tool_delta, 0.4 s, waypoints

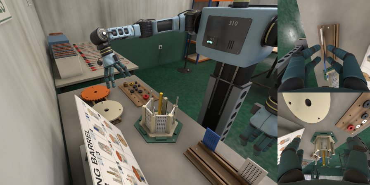R -103 330 637, 36 91 -21, 50 0 87, 112, tips 19 -66 131, 19 66 131, -19 66 131, -19 -66 131. L 340 359 266, 0 100 1, -91 0 -42, 15, tips 18 16 131, 19 -16 131, -19 -15 131, -19 16 131. Base. Camera 538, 0 54 84, 100 1 0

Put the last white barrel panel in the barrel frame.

R500500500t500500500i500500500m500499500r500500500 L527493533500501489501t500501500i500499500m500500500r500500500
